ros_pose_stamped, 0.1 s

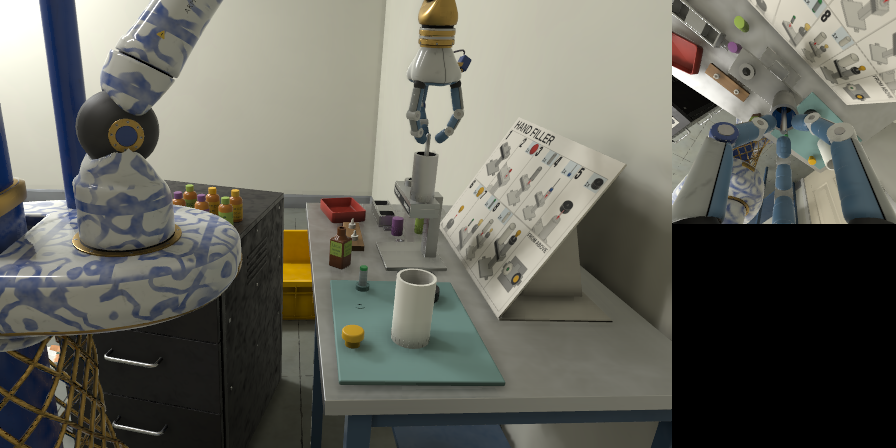R 558 122 1062, 4 4 -100, 16 -99 -3, 22, tips 0 -19 147, 17 9 147, -16 9 146. Base. Camera 296 -801 1234, 11 93 -35, 99 -9 5
pose: {position: {x: 0.5582, y: 0.1221, z: 1.0616}, orientation: {x: -0.996, y: -0.081, z: -0.021, w: 0.019}}
gripper: {position: 0.0217}
thumb: {thumb_x: 0.0000, thumb_y: -0.0189, thumb_z: 0.1466}
index: {index_x: 0.0166, index_y: 0.0092, index_z: 0.1467}
middle: {middle_x: -0.0163, middle_y: 0.0091, middle_z: 0.1462}
base: {forward: 0.0000, left: 0.0000, turn_left: 0.000}

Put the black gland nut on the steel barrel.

pose: {position: {x: 0.5570, y: 0.1159, z: 1.0853}, orientation: {x: -0.984, y: -0.176, z: -0.017, w: 0.015}}
gripper: {position: 0.0214}
thumb: {thumb_x: 0.0000, thumb_y: -0.0190, thumb_z: 0.1466}
index: {index_x: 0.0168, index_y: 0.0092, index_z: 0.1467}
middle: {middle_x: -0.0157, middle_y: 0.0093, middle_z: 0.1462}
base: {forward: 0.0001, left: -0.0001, turn_left: 0.000}
